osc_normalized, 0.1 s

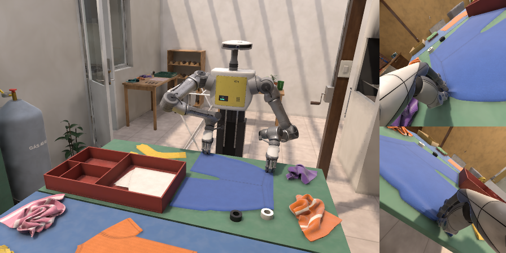R 394 -84 816, 8 0 -100, 100 -1 8, 0, tips 18 46 132, 26 61 135, 6 63 134, -11 59 131. L 515 311 817, 9 -1 -100, -100 1 -9, 0, tips 18 -45 132, 24 -60 135, 6 -61 134, -11 -57 131. Base. Camera 2003 248 1595, -90 -26 -34, -28 96 2

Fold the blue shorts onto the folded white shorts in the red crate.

[0.002, 0.001, 0.028, 0.000, 0.000, 0.000, 1.00, 0.000, 0.000, 0.000, 0.000, 0.000, 0.000, 0.000, 0.000, 0.000, 0.000, 0.000, 0.000, 0.004, 0.000, 0.014, 0.000, 0.000, 0.000, 1.00, 0.000, -0.008, -0.002, 0.000, 0.000, 0.000, 0.000, 0.000, 0.000, 0.000, 0.000, 0.000, 0.000, 0.000, 0.000]
